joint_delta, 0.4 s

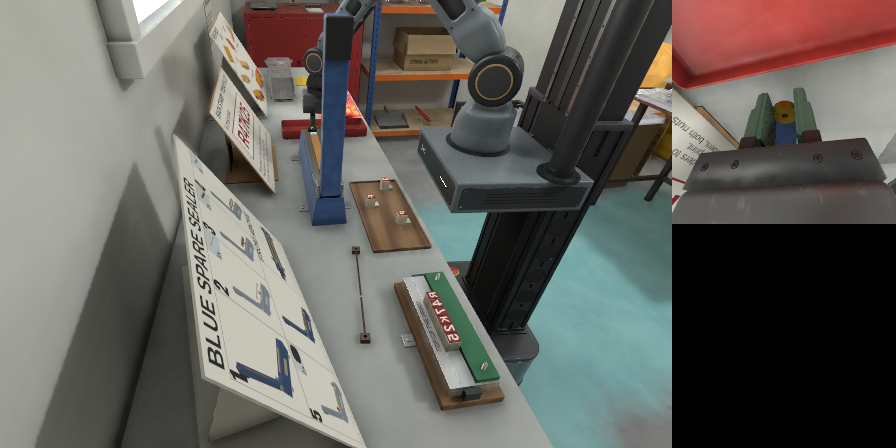R joints 29 38 106 1 36 -121, 454 -218 55, 1 0 -100, -100 -3 -1, 23. Torso joints 483. Base. Camera 514 857 511, -9 -79 -61, -100 9 3

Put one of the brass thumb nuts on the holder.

R477351662500489523477
